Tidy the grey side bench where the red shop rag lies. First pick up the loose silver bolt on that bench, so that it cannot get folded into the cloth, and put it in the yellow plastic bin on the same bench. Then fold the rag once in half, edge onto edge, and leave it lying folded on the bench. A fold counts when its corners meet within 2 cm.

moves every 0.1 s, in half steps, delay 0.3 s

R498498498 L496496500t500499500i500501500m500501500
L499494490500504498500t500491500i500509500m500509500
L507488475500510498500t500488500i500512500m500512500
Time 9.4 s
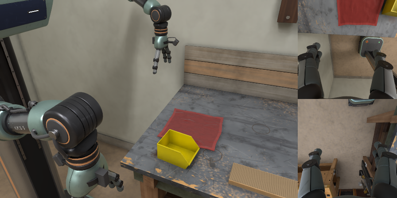C531 R465613323500600500546500589126t500425646i512574647m488574647e396570359 L510606509500600500454500411126t500575645i512426647m488426647e453514553

L517482452500520496500t500489500i500511500m500511500
L526476431497528494500t500492500i500511500m500511500
L535472414497534492500t500493500i500511500m500511500
L540468405497536492500t500494500i500511500m500511500
R498500498 L542468405495536494500t500494500i500511500m500511500
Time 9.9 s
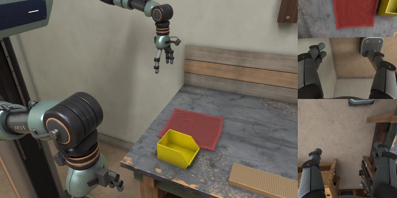C531 R465612323500600500546500589126t500425646i512574647m488574647e396570359 L513604502502600499446500416107t500563646i512439647m488439647e449528551

L541466401493538495500t500494500i500511500m500511500
L541468403493540493500t500493500i500511500m500511500
L540468405493540493500t500492500i500511500m500511500
L542466405493540491500t500491500i500512500m500512500
R496498500 L540468405493538491500t500491500i500512500m500512500
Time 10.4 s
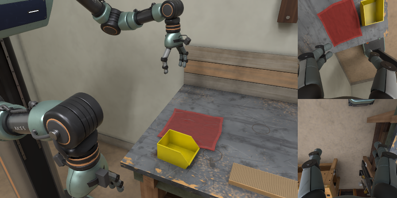C531 R465613323500600500546500589126t500425646i512574647m488574647e396570359 L524596478506600493422500438081t500553646i512455647m488455647e454557526

L541468403495538491500t500491500i500511500m500511500
L541468403499538492500t500490500i500506500m500506500
L541466403503538492500t500489500i500504500m500504500
L540468405509536491500t500488500
L541466403509534493500t500494498i500507498m500507498
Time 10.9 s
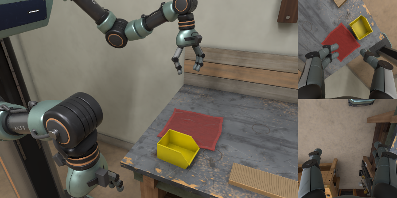C531 R465613323500600500546500589126t500425646i512574647m488574647e396571359 L536589453509598485405504469051t500540646i512472647m488472647e464563497

L543466403510530501500t500497500i500501500m500501500
L540470411509524507500t500497500
L534474426509518509500
L527480439507514509500t500498500i500499500m500499500
L520480449505510509500
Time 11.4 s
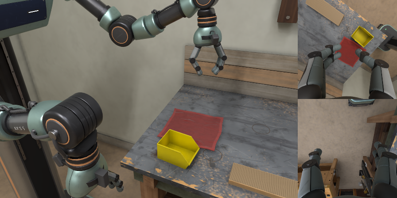C531 R465613323500600500546500589126t500425646i512574647m488574647e396571359 L547581428507599490400507498035t500529645i512477646m488477646e474553467

L516484462505508508500
L508490479
L499496492500502500500
hold
hold
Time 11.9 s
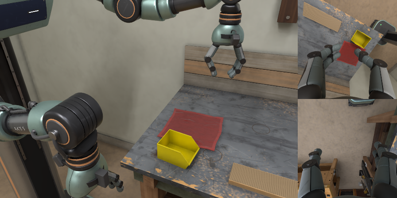C531 R465613323500600500546500589126t500425646i512574647m488574647e396571359 L554576414498600496400498509034t500526646i512475647m488475647e483529452

hold
hold
L494496503
L492496505
L492496505
hold
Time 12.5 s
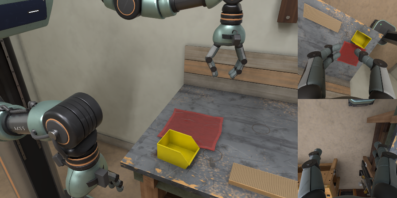C531 R465613323500600500546500589126t500425646i512574647m488574647e396571359 L554576413498600495401498510034t500526646i512475647m488475647e484527451

hold
hold
R498500500
R498504500e504504498 L494504503e504496498
R498512500e504512498 L494512503e502506498
R498520502e504522498 L494522503e504514498
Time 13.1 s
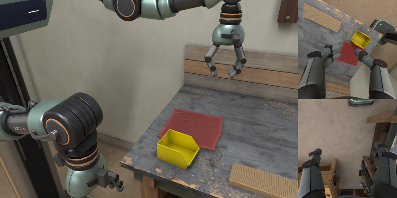C531 R465613323500600500546500589126t500425646i512574647m488574647e396571359 L554576414498600495400498510034t500526646i512475647m488475647e483528451

R498530502e504530498 L496528502e504522498
R498536502e504538498 L496536500e504528498
R498542500e502540498 L496542500e504532498
R498550500e502542498 L496548500e502536498
R496552500e502542498 L496550502e502536498
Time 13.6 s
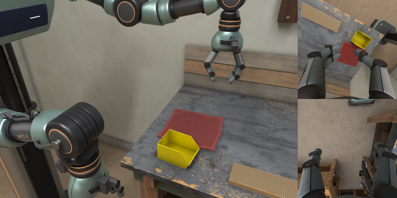C531 R465618323500600500546500589126t500425646i512574647m488574647e396575359 L554582414498600495401498510034t500526646i512475647m488475647e483532451

R496546502e502542498 L494544503e502536498
R498538502e504540498 L494538503e502532498
R498538502e504540498 L496538502e504532498
R498540500e504540498 L496542502e504534498
R498538500e504540498 L496538502e504532498
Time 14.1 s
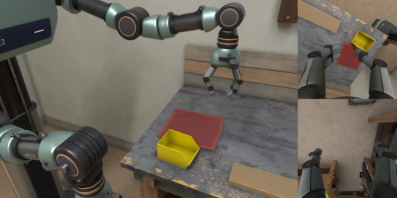C531 R465631323500600500546500589126t500425646i512574647m488574647e395586359 L554594414498600495400498510034t500526646i512475647m488475647e483543451

R498538500e504540498 L496536502e502534498
R498540500e504540498 L496538502e504534498
R498540500e504540498 L494540503e502534498
R498538500e504538498 L494538503e502532498
R498538502e504538498 L496538500e502532498
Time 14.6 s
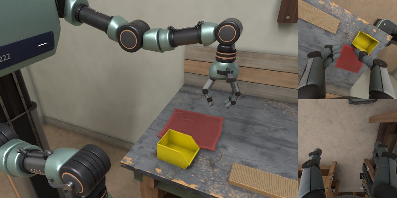C531 R465642323500600500546500589126t500425646i512574647m488574647e395597359 L554605414498600495400498510034t500526646i512475647m488475647e483554451

R498536502e504538498 L496536500e504530498
R498538502e504540498 L496538500e504532498
R498538500e504540498 L496538502e504534498
R498538500e504540498 L496538502e502534498
R498538500e504540498 L496538502e502534498
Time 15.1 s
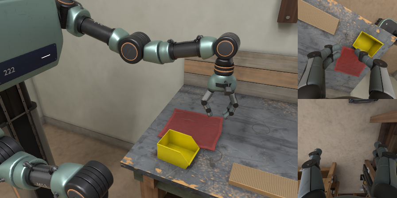C531 R465652323500600500546500589126t500425646i512574647m488574647e395607359 L554616414498600495400498510034t500526646i512475647m488475647e483565451

R498542500e504540498 L496540502e502534498
R498540500e504540498 L496540502e502534498
R498540500e504542498 L494540503e502536498
R498540502e504542498 L496540502e502536498
R498540502e504542498 L496540500e502536498
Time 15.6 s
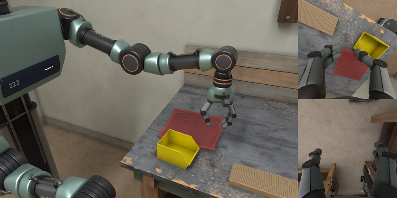C531 R465663323500600500546500589126t500425646i512574647m488574647e395618359 L554626414498600495400498510034t500526646i512475647m488475647e483575451

R498542502e504542498 L496540500e502534498
R498540500e504540498 L496538500e502534498
R498542500e504540498 L496542502e502534498
R498538500e504540498 L496540502e502534498
R498540500e504540498 L496540502e502534498
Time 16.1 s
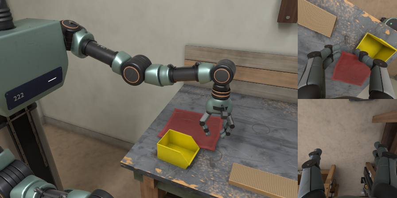C531 R465674323500600500546500589126t500425646i512574647m488574647e395629359 L554637414498600495400498510034t500526646i512475647m488475647e483587451

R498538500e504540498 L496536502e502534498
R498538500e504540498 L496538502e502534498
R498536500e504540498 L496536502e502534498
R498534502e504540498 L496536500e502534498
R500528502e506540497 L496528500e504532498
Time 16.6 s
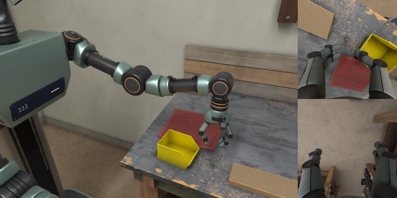C531 R465684323500600500546500589126t500425646i512574647m488574647e395640359 L554647414498600495400498510034t500526646i512475647m488475647e483597451

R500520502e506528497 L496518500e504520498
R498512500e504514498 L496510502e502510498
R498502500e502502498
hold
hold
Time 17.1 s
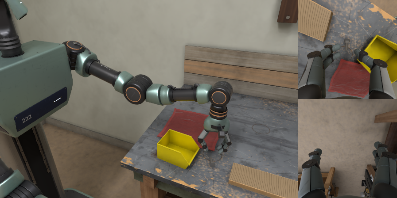C531 R465692323500600500546500589126t500425646i512574647m488574647e396650359 L554656414498600495400498510034t500526646i512475647m488475647e483607451

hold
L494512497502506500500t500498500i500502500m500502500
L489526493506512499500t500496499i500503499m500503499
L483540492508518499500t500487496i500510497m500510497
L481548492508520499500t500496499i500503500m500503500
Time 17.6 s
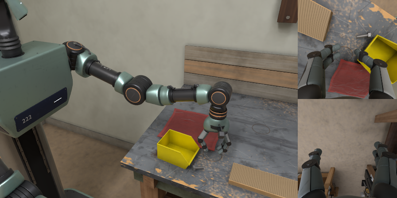C531 R465693323500600500546500589126t500425646i512574647m488574647e396650359 L553656414498600495401498510034t500526646i512475647m488475647e483608451

L485548496504514500500t500490497i500508498m500508498
L492542499t500505502i500497502m500497502
L496534502
L496528502
L496516502
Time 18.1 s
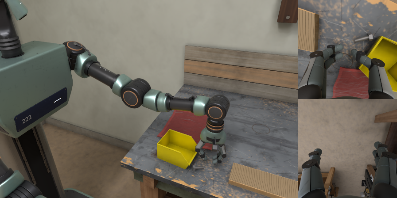C531 R465693323500600500546500589126t500425646i512574647m488574647e396650359 L551667412498600501403498523016t500516643i512483645m488483645e481610448

hold
Lm500498500
Li500497500
Lt500496500i500503500m500503500
Lt500495500i500503501
hold
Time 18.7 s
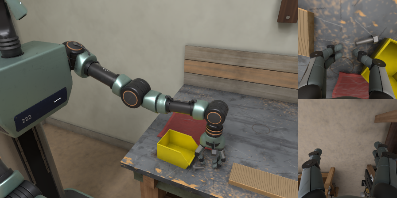C531 R465693323500600500546500589126t500425646i512574647m488574647e396650359 L551672412498600500403498523025t500522645i512480646m488480646e481610448

Lt500495500i500504500m500504500
L492504503t500495500i500505500m500504500
Lt500495500i500505500m500504500
Lt500495500i500505500m500504500
L492504503t500495500i500504500m500504500
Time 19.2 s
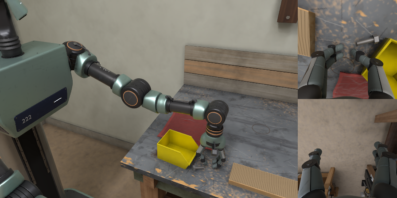C531 R465693323500600500546500589126t500425646i512574647m488574647e396650359 L551672412499600500403499523016t500516645i512483646m488484646e481610449

L492506503t500495500i500504500m500504500
Lt500495500i500504500m500504500
Lt500495500i500504500m500504500
Li500504500m500504500
Li500504500m500504500
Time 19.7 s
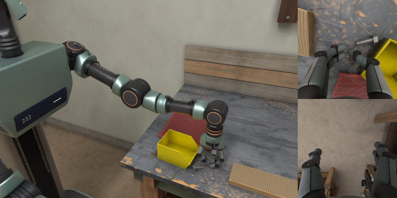C531 R465692323500600500546500589126t500425646i512574647m488574647e396650359 L551672412498600500403498523003t500510645i512489646m488490646e481610448

Lt500499500i500502500m500501500
Lt500496498i500502499m500502499
Lt500492497i500504498m500504498
hold
hold
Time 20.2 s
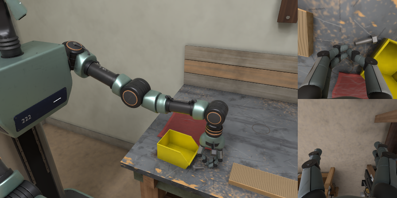C531 R465693323500600500546500589126t500425646i512574647m488574647e396650359 L550672412498600501403498523000t500507646i512494646m488494646e481610448

hold
L496486500500512500500t500498499i500501500m500501500
L496474500500526500500t500508501i500493501m500493501
L492464497498542500500t500518501i500484501m500484501
L485462496498554502500t500519501i500482501m500482501
L481466492498564502500t500515500
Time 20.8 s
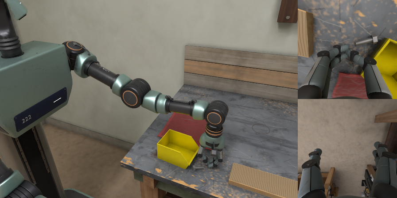C531 R465693323500600500546500589126t500425646i512574647m488574647e396650359 L550671412498600501403498526000t500504645i512495646m488495646e481610448

L481476490498568502500i500493500m500493500
L479486490498568502500
L479490490498566502500
L477494491498566502500
L477496493496568502500
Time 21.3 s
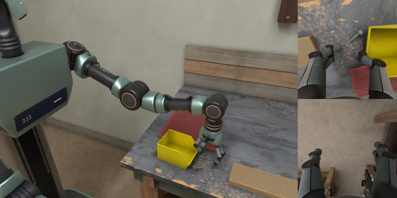C531 R465693323500600500546500589126t500425646i512574647m488574647e396650359 L548664410497600501426497568031t500524645i512477647m488477647e480612447

L477500493496568504500
L475504493496568504500
L477506493498562502500
L477506493498558502500
L481504494498546502500
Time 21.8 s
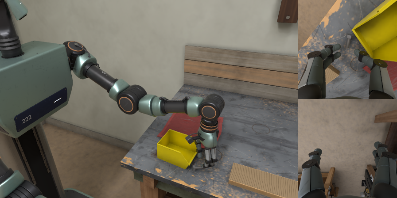C531 R465693323500600500546500589126t500425646i512574647m488574647e396650359 L542663407495600501478498597033t500525645i512476647m488476647e477616446

L488502497498532502500
L492500501498514500500
hold
L498498500500500500500
L498498500
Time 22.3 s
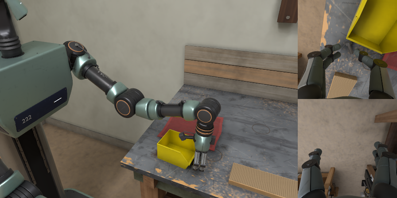C531 R465693323500600500546500589126t500425646i512574647m488574647e396650359 L538664405493600502523500597033t500525645i512476647m488476647e474619445

hold
L498500502
L498508502
L498520504
L496526504500502500500
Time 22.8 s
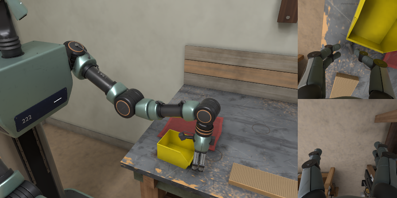C531 R465693323500600500546500589126t500425646i512574647m488574647e396650359 L538665405493600502525500597033t500525645i512476647m488476647e474619445

L498524502
L498520502
L498516500
L498510502
hold
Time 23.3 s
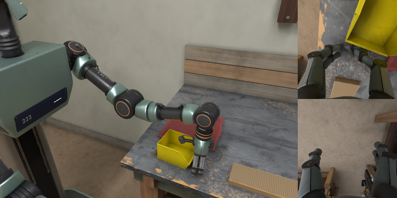C531 R465693323500600500546500589126t500425646i512574647m488574647e396650359 L538670405493600502525500597033t500525645i512476647m488476647e474620445

hold
Lm500499501
Lt500496500i500504500m500503501
Li500505500m500504501
L498504502t500496500i500505500
Lt500496500i500505500m500505500
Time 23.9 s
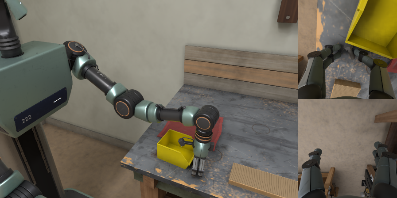C531 R465693323500600500546500589126t500425646i512574647m488574647e396650359 L538672405493600501526501597032t500525645i512476647m488477646e474621445

Lt500496500i500505500m500505500
Lt500496500i500505500m500505500
Lt500496500i500505500m500505500
Lt500496500i500505500m500505500
L499506506t500495500i500506500m500505500
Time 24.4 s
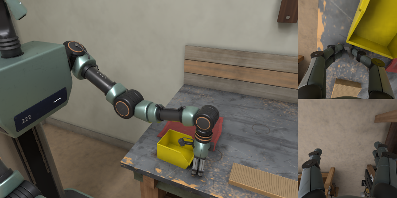C531 R465693323500600500546500589126t500425646i512574647m488574647e396650359 L538671405493600501526501597022t500520645i512482647m488479647e474620445

Lt500495500i500506500m500505500
Lt500495500i500506500m500499500
Lt500499500i500502499m500501500
Lt500497498i500503498m500504499
Lt500495497i500505497m500507498
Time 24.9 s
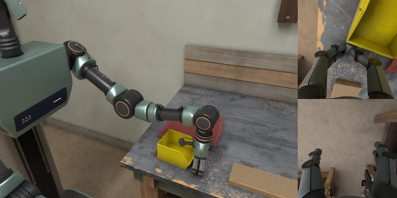C531 R465693323500600500546500589126t500425646i512574647m488574647e396650359 L538671405493600501526501597011t500514645i512489647m488482647e474620445

Lm500506499
L497506506
hold
hold
hold
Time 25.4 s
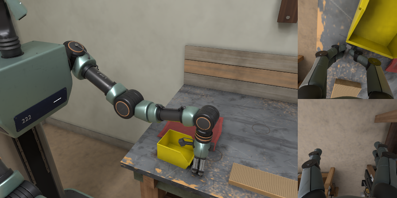C531 R465693323500600500546500589126t500425646i512574647m488574647e396650359 L538672405493600501526501597009t500512645i512490647m488483646e474620445

R498490502e502490498 L497498506e502490500
R498476502e502478498 L497484506e502476500
R500460500e502462498 L498466504e502460498
R498450500e504456498 L498448502t500497499i500504499e504452498
R498444500e504454498 L496442500m500503499e504450498
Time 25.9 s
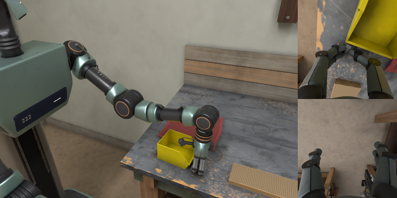C531 R465692323500600500546500589126t500425646i512574647m488574647e396650359 L538671405493600501526500597008t500512645i512490647m488483646e473620445

R498450502e504454498 L496448500e502452498
R498458502e504456500 L498456500e502452498
R498460502e502456500 L498458502e502454500
R498458500e502456498 L498456502e502452500
R498456500e502456498 L496456502e502454500
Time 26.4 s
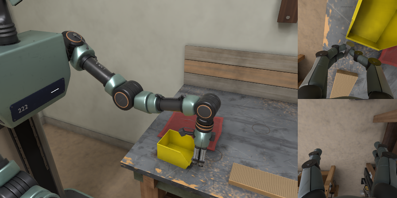C531 R465679323500600500546500589126t500425646i512574647m488574647e396640359 L538659405493600502525500597008t500513645i512490647m488484646e473610445

R498458500e502456498 L498456500e502454500
R498456502e504456498 L498456500e502454498
R498460502e502458500 L498460500e502456500
R500470502e502458500 L496468502e502458500
R498486500e500472500 L496484502e502470500
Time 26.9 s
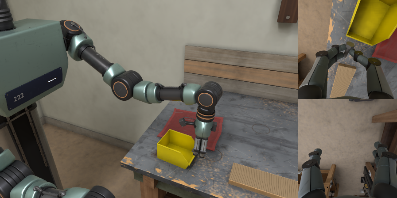C531 R465669323500600500546500589126t500425646i512574647m488574647e396629359 L538649405493600502525500597008t500513645i512490647m488484646e473600445

hold
R498498500
hold
hold
L495496509498492496500
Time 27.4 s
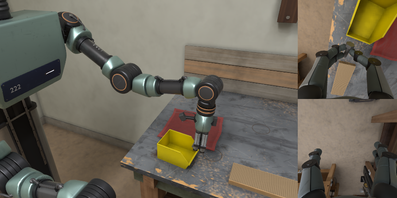C531 R465664323500600500546500589126t500425646i512574647m488574647e396622359 L538644405493600502525500597008t500513645i512490647m488484646e473592445

L490498515497484494500
L481502526495474492500
L478502533493468491500
L474504537493462489500
L476504537493462489500
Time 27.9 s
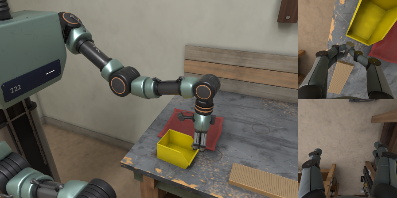C531 R465664323500600500546500589126t500425646i512574647m488574647e396622359 L537644407496600500518501598008t500513645i512490647m488484646e471596447

L476504537493462489500
L474504537491462489500
L474504537491460489500t500496499i500505498m500503499
L476506535493460489500
L479506531493462489500
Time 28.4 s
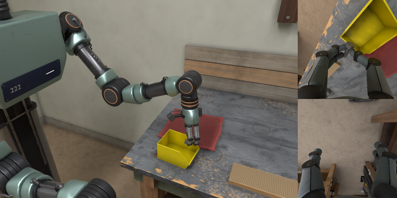C531 R465664323500600500546500589126t500425646i512574647m488574647e396622359 L531645416507600493485508599008t500513645i512490647m488484646e461611455

L483512524493464489500i500504498m500502499
L484532522495472491500
L486556518495482494500
L489570511498490498500t500497499
L495572507
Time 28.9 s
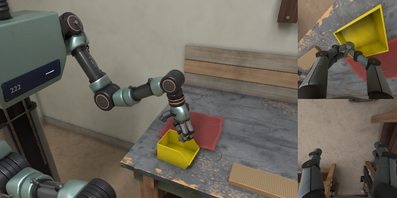C531 R465664323500600500546500589126t500425646i512574647m488574647e396622359 L526648424520597490455518587008t500513645i512491647m488485646e451621463

L498560502500498498500
L498548500
L498534500
L498524500
L498512500
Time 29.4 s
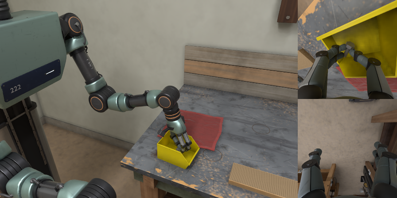C531 R465664323500600500546500589126t500425646i512574647m488574647e396622359 L525665426523597491449520584008t500513645i512491646m488485646e443626467

hold
hold
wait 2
L500498500
L502498500
hold
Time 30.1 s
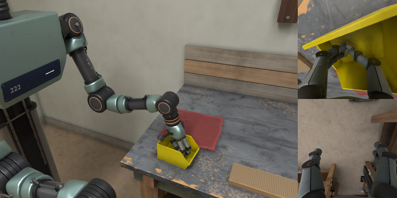C531 R465664323500600500546500589126t500425646i512574647m488574647e396622359 L525670426523597490449520584008t500513645i512491646m488485646e442626468

hold
hold
Lt500498499i500502499m500501500
Lt500501500i500501500m500501500
Lt500502500i500498500m500498500
Lt500503500i500497500m500497500
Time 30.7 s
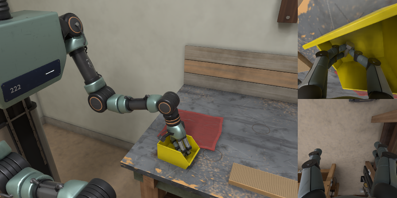C531 R465664323500600500546500589126t500425646i512574647m488574647e396622359 L525670425523597490449520584008t500513645i512491646m488485646e442626467

Lt500504500i500496500m500495500
Lt500505500i500496500
Lm500500499
Lt500504501m500502500
L498488500
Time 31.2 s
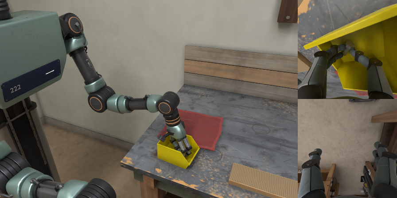C531 R465664323500600500546500589126t500425646i512574647m488574647e396622359 L525670425523597490449520584014t500516645i512487647m488481646e442626467

L498468500t500503501
L500444500i500496500
L500422500t500500499
L497412506498494504500t500499500m500499501
L493412513495484511500
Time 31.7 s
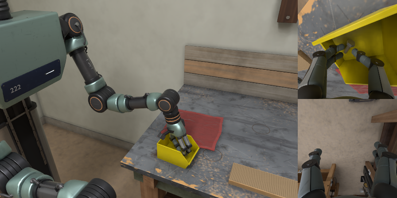C531 R465664323500600500546500589126t500425646i512574647m488574647e396622359 L525666425523597490449520584019t500520646i512485647m488483646e442626467

L489434527491470513500
L483464542489452511500
L474490557487440512500
L471498562485438510500
L473498563485436510500
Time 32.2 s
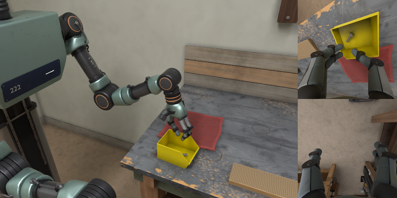C531 R465664323500600500546500589126t500425646i512574647m488574647e396622359 L524647429518598489436520574021t500519646i512482647m488481647e449623468

L473500561487436510500
L474502559487436510500
L474506557487436510500
L476514553493436511500
L476526551500436516500
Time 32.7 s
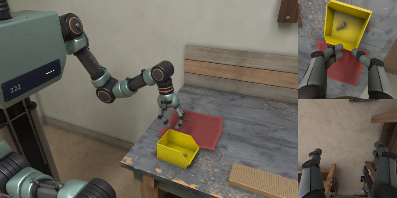C531 R465664323500600500546500589126t500425646i512574647m488574647e396622359 L517647444517598487405519526021t500519646i512482647m488481647e447626487

L479532549504438518500
L481536544506440517500
L484532536506450513500
L487524526505464509500
L492512515503480506500
